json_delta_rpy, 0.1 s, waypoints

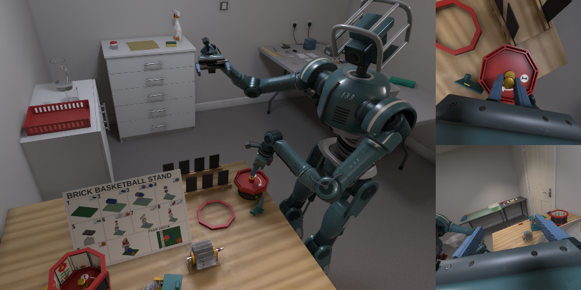R 542 -254 1313, 21 97 -7, 97 -22 -5, 110. L 401 -74 894, 23 -20 -95, -63 -78 1, 22. Base. Camera 949 878 1789, -30 -77 -57, -94 34 3

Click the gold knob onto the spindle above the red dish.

{"right": {"position": {"x": -0.7, "y": 0.1, "z": 0.2}}, "left": {"position": {"x": 0.8, "y": -7.5, "z": -1.9}, "rotation": {"roll": -0.3, "pitch": 0.1, "yaw": -0.3}, "grip": 0.01}, "base": {"forward": 0.6, "left": 0.5, "turn_left": 0.0}}
